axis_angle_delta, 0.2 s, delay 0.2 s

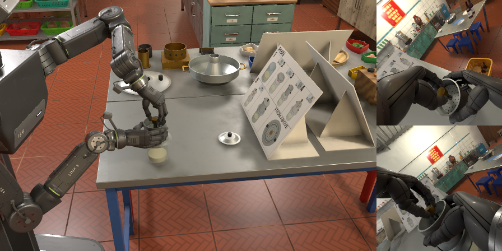R 481 133 141, 41 90 -12, 91 -41 0, 72, tips 13 -3 104, 18 82 105, 4 82 105, -10 81 102, -23 78 90. L 481 134 171, 0 1 -100, -98 18 0, 14, tips 13 -26 104, 20 -53 105, 5 -53 105, -9 -35 47, -18 -35 43. Base. Camera 726 -898 836, -11 83 -55, 99 13 0

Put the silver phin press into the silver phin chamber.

right position: 0.0 0.0 -0.1; rotation: 0.21 0.72 0.66 0.2; gripper: 5.7; thumb: -0.3 2.1 0.1; index: 0.0 -1.0 0.2; middle: 0.0 -0.6 0.0; ring: 0.1 -0.4 0.0; little: 0.0 0.0 0.0
left position: -0.1 0.0 -1.0; gripper: 0.0; thumb: 0.3 -1.9 -0.7; index: -0.2 1.0 -0.3; middle: 0.0 0.9 -0.4; ring: 0.0 0.0 0.0; little: 0.0 0.0 0.0
base: 0.0 0.0 0.0
